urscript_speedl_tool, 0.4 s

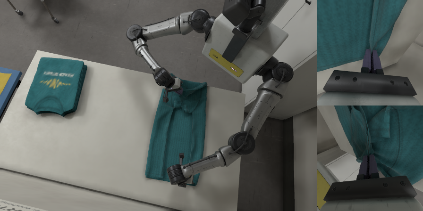R 163 1069 475, 63 76 -13, -76 64 11, 3. L 194 1103 -11, 47 88 -10, 86 -48 -16, 3. Base. Camera 1138, 3 94 34, 100 -3 0

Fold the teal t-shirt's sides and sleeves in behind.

speedl(in_tool([0.000, 0.058, 0.011, 0.01, 0.01, -0.04]), a=5) # right
rq_move(253) # right
speedl(in_tool([0.000, -0.033, 0.002, -0.05, 0.00, -0.02]), a=5) # left
rq_move(249) # left
set_base([0.000, 0.000, 0.000])
